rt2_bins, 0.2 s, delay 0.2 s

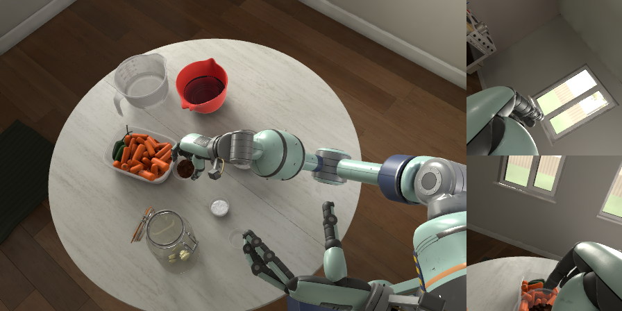R 627 -401 292, 38 10 -92, 71 -67 22, 35, tips 15 11 125, 15 78 126, 6 44 65, -10 42 58. L 404 -67 731, 31 -95 6, -95 -31 3, 96, tips 15 12 123, 21 -106 124, 4 -106 125, -13 -107 122. Camera 454 151 1324, 4 -49 -87, -100 3 -6

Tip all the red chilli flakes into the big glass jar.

0 143 156 129 116 129 143 201 128 128 128 128 128 128 128 128 128 128 128 128 128 128 128 128 128 128 0 128 128 128 128 128 128 128 128 128 128 128 128
